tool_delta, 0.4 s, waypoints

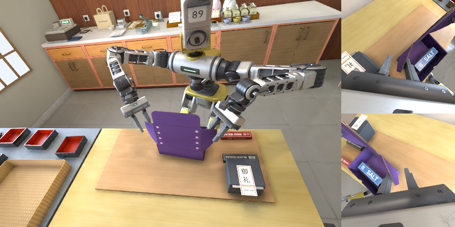R -178 519 494, 35 77 -53, -83 -1 -56, 34. L 92 518 420, -59 77 -26, -41 0 91, 34. Base. Camera 700, -9 67 73, 99 13 0

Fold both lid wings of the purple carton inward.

R504492502462494548500 L504507502538494451500
